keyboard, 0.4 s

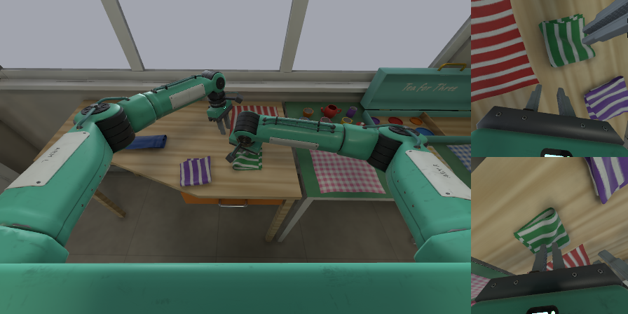R 38 579 478, 1 94 33, -91 -13 39, 11. L -43 567 592, 19 97 -13, -49 -2 -87, 32. Base. Head 0 52. Camera 1396, 0 79 61, 100 0 0

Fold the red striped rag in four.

R> d22 r2 w15 k3 e10 j3 z7 L> d5 f2 w5 q6 j1
